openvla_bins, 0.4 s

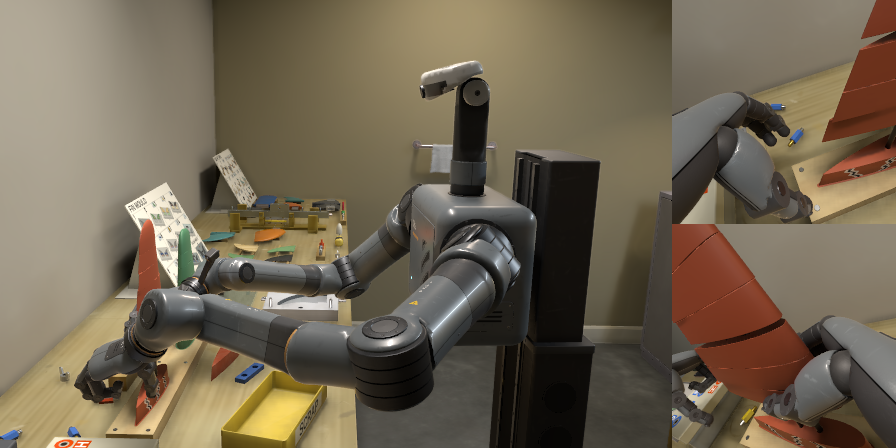R -344 206 1207, 8 58 -81, -99 -2 -11, 25, tips 19 27 125, 26 69 124, 6 69 123, -17 94 121. L -348 273 1057, -2 80 60, 100 2 1, 69, tips 17 -4 124, 27 -90 125, 6 -90 124, -13 -40 67. Base. Camera 610, 2 -98 -21

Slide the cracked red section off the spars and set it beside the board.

128 111 124 128 128 128 27 128 128 128 128 128 128 128 128 128 128 128 128 128 128 128 128 128 128 184 128 128 128 128 128 128 128 128 128 128 128 128 128 128 128
